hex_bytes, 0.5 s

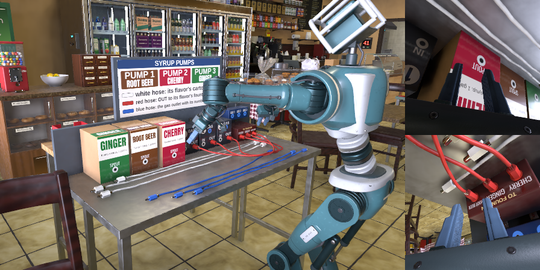R 334 406 1706, -16 81 56, -96 -1 -26, 28. L -43 404 1361, -53 82 20, -33 2 -95, 28. Base. Camera 1326, 0 27 96, 100 -2 0

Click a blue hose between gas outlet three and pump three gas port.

9F58BB675A747F1B64BDC7B5D408145717E5457BDC800800800
